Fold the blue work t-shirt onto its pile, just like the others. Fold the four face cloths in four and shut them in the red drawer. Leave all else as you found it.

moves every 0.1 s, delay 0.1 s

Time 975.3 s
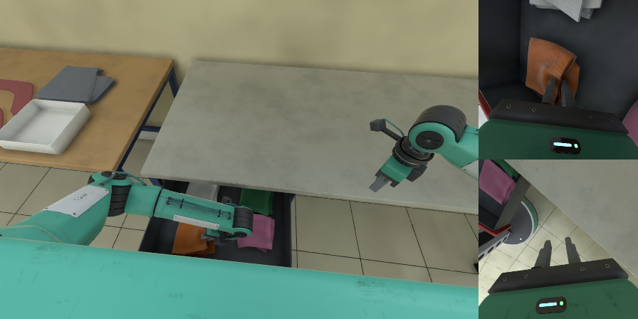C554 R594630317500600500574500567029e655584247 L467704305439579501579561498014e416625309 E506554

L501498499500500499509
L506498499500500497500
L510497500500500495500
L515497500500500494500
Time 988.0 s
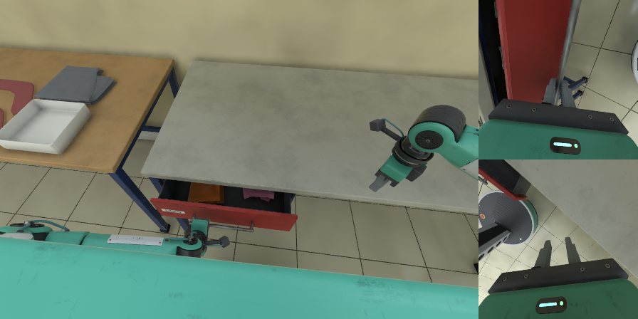C554 R594630318500600500574500567029e655585248 L470698319509575565490566425012e378627279 E506554

L502499522
L502499520
L502499518
L501499515
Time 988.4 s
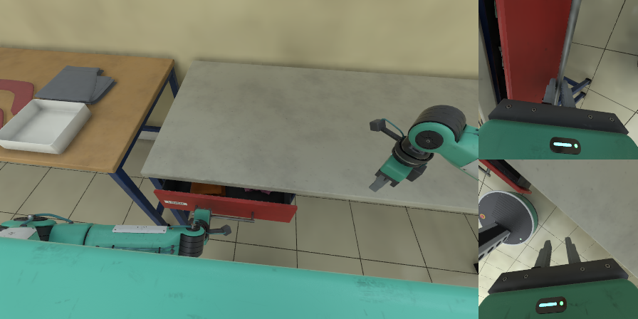C554 R594630317500600500574500567029e655584248 L471698326509575565490566425012e379627282 E506554

L501499512
L501499511
L501499510
L501499509
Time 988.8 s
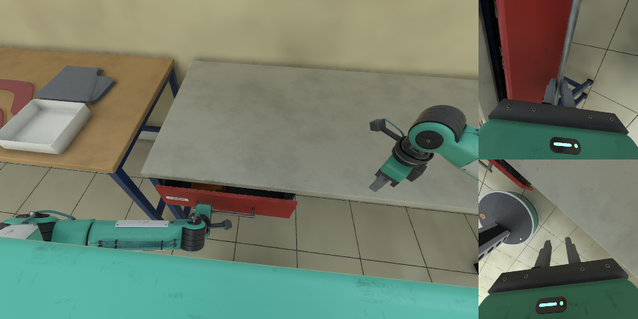C554 R594630317500600500574500567029e655584248 L471698329509575565490566425012e380626283 E506554

L500499507
hold
hold
hold
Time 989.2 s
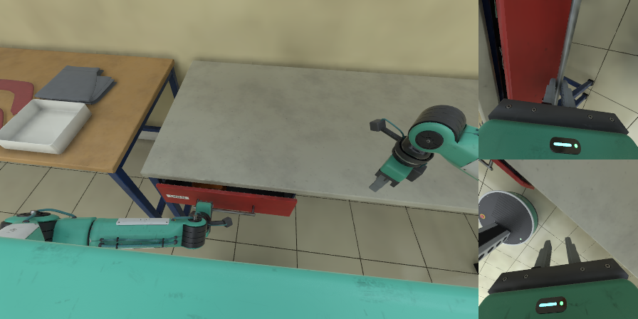C554 R594630317500600500574500567029e655584248 L471698331509575565490566426012e380626283 E506554

L500499505
L500499506
L500499508
L500499508
L500499509
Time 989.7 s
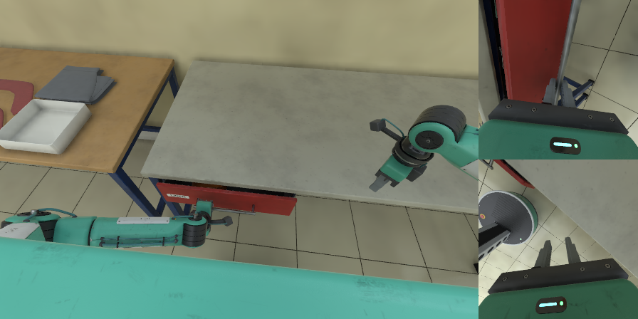C554 R594630317500600500574500567029e655584248 L472698332509575565490566426012e380626284 E506554

L500499508
L500498508
L500498508
L500498509
